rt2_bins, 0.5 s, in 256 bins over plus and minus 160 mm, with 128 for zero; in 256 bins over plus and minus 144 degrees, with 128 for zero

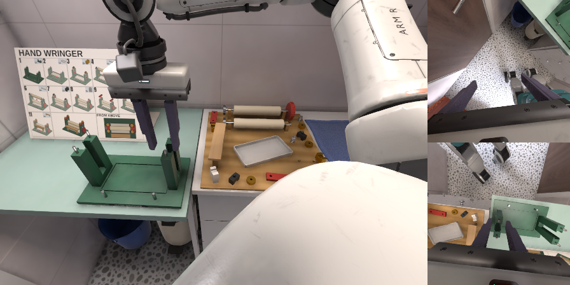R 414 -217 1054, 0 0 -100, 77 63 0, 40. L 335 286 1176, 0 0 -100, 0 -100 0, 128. Base. Head -48 42. Camera 126 -61 1334, 50 -55 -67, -74 -67 0

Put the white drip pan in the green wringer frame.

0 111 81 141 128 128 116 105 128 128 128 128 128 128 0 128 128 128 128 128
